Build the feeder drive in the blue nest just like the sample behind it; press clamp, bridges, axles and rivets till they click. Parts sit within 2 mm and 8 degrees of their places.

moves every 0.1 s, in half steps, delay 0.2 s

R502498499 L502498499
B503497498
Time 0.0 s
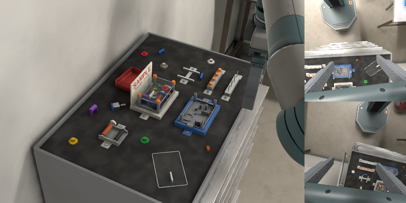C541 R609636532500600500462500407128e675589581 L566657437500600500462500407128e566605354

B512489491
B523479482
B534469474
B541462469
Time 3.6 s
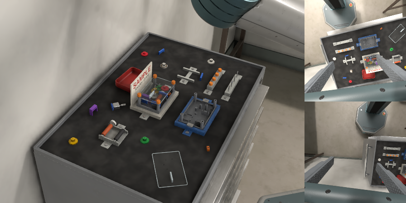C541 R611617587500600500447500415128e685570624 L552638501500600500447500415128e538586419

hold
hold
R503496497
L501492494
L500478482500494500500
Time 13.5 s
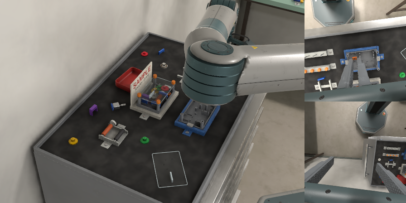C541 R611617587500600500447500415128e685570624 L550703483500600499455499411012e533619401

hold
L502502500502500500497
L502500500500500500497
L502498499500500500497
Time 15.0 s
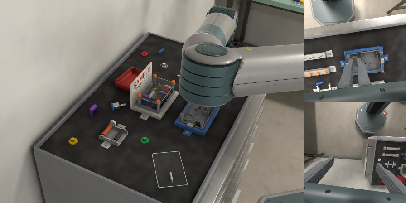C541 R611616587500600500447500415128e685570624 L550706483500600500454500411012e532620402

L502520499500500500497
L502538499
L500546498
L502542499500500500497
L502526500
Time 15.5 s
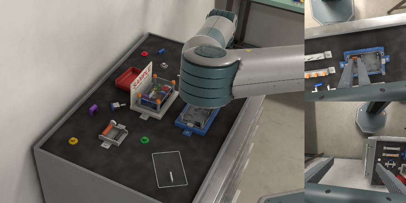C541 R611616587500600500447500415128e685570624 L551711483500600499454500411012e532623403

L502510500502500500500
hold
hold
hold
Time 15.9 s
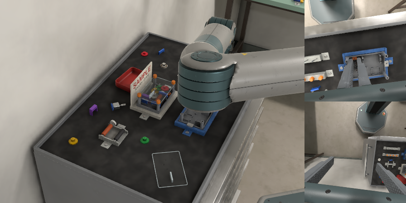C541 R611617587500600500447500415128e685570624 L550714483500600500454500411012e532625403

hold
L502500499500500500510
L502500499500500500503
L504486499
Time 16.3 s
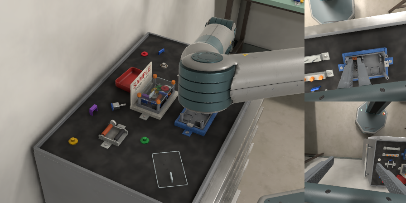C541 R611616587500600500447500415128e685570624 L550714483500600500454500411019e532625402

L504462499
L497430495500492500500e508460494
L484388488498484500500
L453392474498464500507
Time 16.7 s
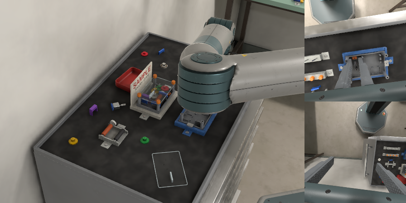C541 R610617587500600500447500415128e685570624 L550711483500600501455501411015e532623402

L410426457498436500500
L372462444500410500500
L350486432500396500500e525508438
L344494429500392500500e523504448
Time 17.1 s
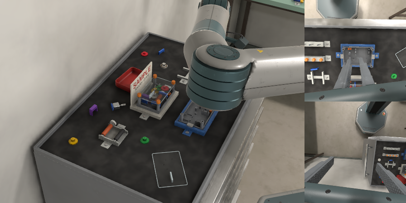C541 R611616587500600500447500415128e685570624 L539697478500600500482500402022e536617393

L343496427500390502500
L344498429500390502500
L345498427500390502500
L350508430500394502500
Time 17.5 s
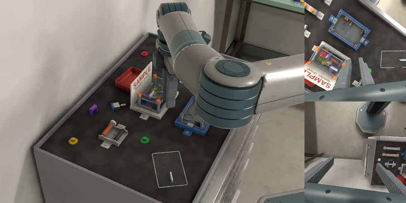C541 R611617587500600500447500415128e685570624 L513696466501600501541500409022e540618386

L361522435498402501500
L389540448497422503500e486510525
L428556468497448503500
L465560483
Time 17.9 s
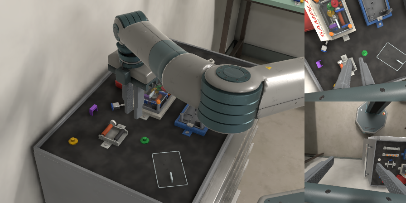C541 R610616587500600500447500415128e685570624 L490699456502600501583499444022e539621386

L487554495499490504500
L499538498
L502520500
hold
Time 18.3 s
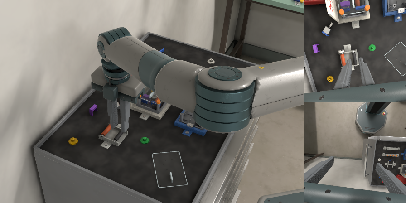C541 R611616587500600500447500415128e685570624 L486708453501600500589499454022e538623388

hold
hold
hold
hold
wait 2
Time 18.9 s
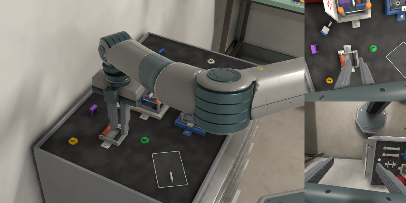C541 R611616587500600500447500415128e685570624 L486709454500600500589500454022e538624388

hold
L501508502
L501518504
L501526504
L501526502
L501518502
L502512500
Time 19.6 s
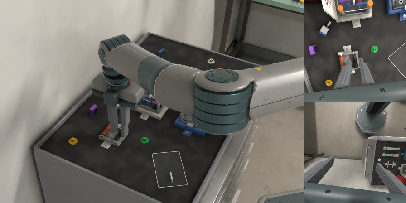C541 R611616587500600500447500415128e685570624 L485713454500600500589500454022e537625389

hold
hold
hold
L502498500500500500497
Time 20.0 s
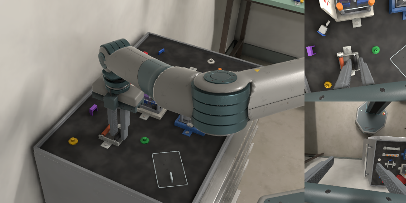C541 R611616587500600500447500415128e685570624 L485715454500600500589500454022e537626389

hold
L504498501500500500497
hold
L504496499500500500497
hold
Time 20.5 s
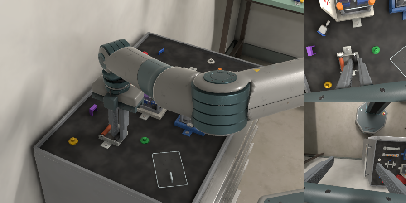C541 R611616587500600500447500415128e685570624 L485715454500600500589500454016e537626390

L502496500500500500497
hold
L502498500500500500497
hold
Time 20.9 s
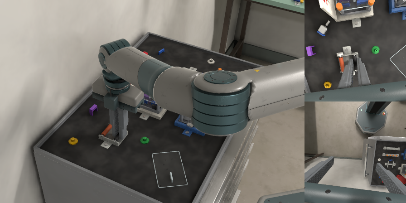C541 R611616587500600500447500415128e685570624 L485715454500600500589500454011e537626389

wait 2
L502476500
L504450501
L516416504
L535400509
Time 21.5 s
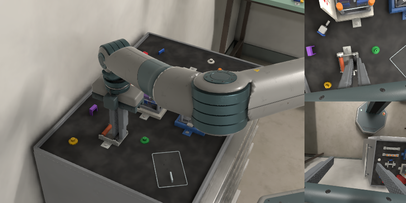C541 R611616587500600500447500415128e685570624 L485714454500600500589500454011e537625389

L574412518e516464475
L611436527
L639466536
L653484541
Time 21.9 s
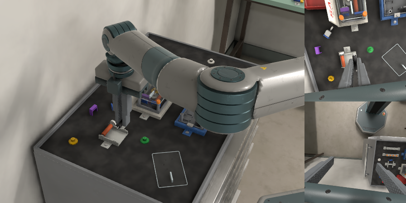C541 R611616587500600500447500415128e685570624 L491700456500600500589500454011e540620385

L656496542
L658498543e500494500
L661500541e495490511
L659502541500500498500e488490522
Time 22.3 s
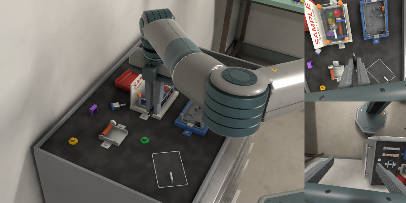C541 R611616587500600500447500415128e685570624 L515697462499600500589501454011e542619382

L645518538e484494533
L624536532
L587554523
L551558512
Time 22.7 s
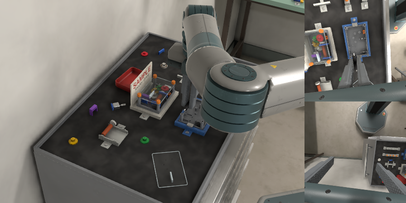C541 R611616587500600500447500415128e685570624 L539698469499600500589501454011e540617386

L523552506
L508542500
L504526499
hold
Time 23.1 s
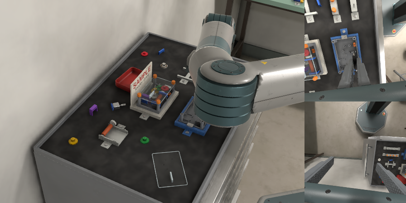C541 R611617587500600500447500415128e685570624 L547707471500600500589500454011e538621389

hold
hold
hold
L502500500
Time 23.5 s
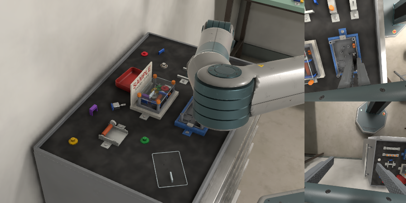C541 R611616587500600500447500415128e685570624 L547710471500600500589500454011e538622389

L500502500
L500512502
L500522500
L502520500
hold
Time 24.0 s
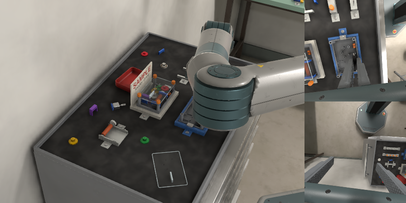C541 R611616587500600500447500415128e685570624 L547711471500600500589500454011e537623389

hold
hold
hold
L502500500500500500505
hold
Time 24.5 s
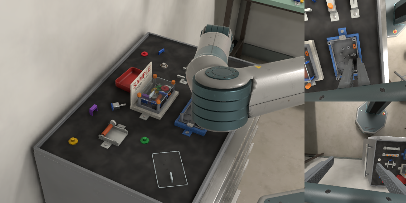C541 R611616587500600500447500415128e685570624 L547713471500600500589500454011e537624390

hold
L502498499
L502484499
L502462499
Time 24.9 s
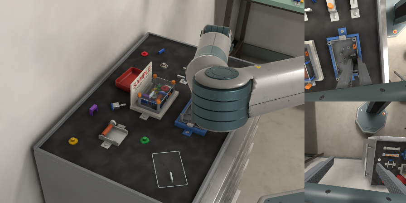C541 R611616587500600500447500415128e685570624 L547713471500600500589500454016e537624390

L492432498e507466487
L477404494e513456482
L441404490500500500506e516458477
L399428482
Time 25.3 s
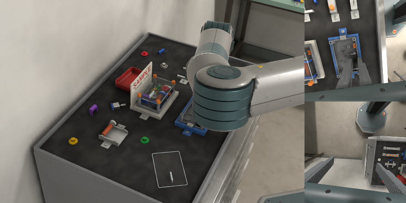C541 R611616587500600500447500415128e685570624 L546707471500600500589500454016e538620388

L364462475
L343484470
L336494470
L333498467e489504520
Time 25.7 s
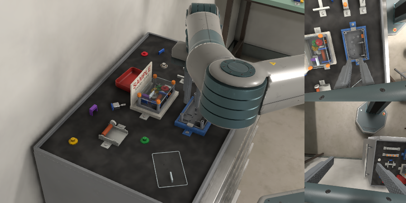C541 R611616587500600500447500415128e685570624 L530696469501600500589499454022e540618384

L335498468e484498531
L333498467
L340506471
L350522474
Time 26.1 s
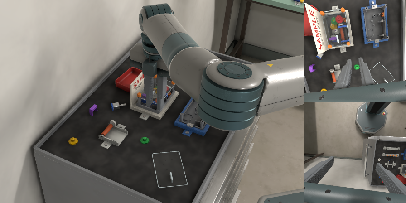C541 R611616587500600500447500415128e685570624 L503696463502600500589499454022e539618388

L382542479
L421558485
L461560491
L486552497
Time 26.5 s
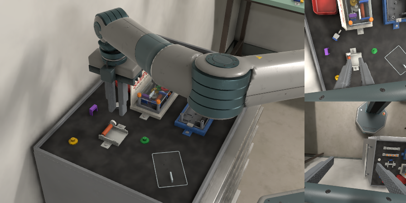C541 R610617587500600500447500415128e685570624 L480700459502600501589499454022e535621396

L499538498
L502520500
hold
hold
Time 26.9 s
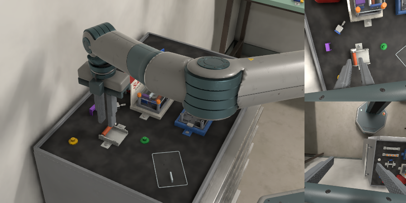C541 R611616587500600500447500415128e685570624 L477708458501600500589500454022e534624397

hold
hold
L502508500
L501518502
L501526502
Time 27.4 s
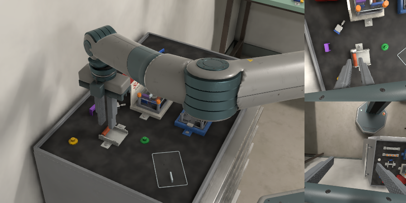C541 R611616587500600500447500415128e685570624 L477709459500600500589500454022e534624397

L501526502
L502520500
L502512499
hold
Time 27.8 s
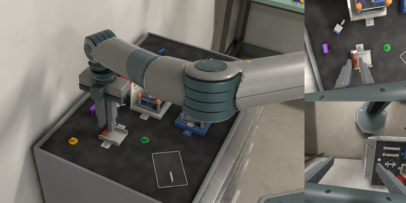C541 R611616587500600500447500415128e685570624 L477713459500600500589500454022e533626398

hold
L502498500
L502498500500500502497
hold
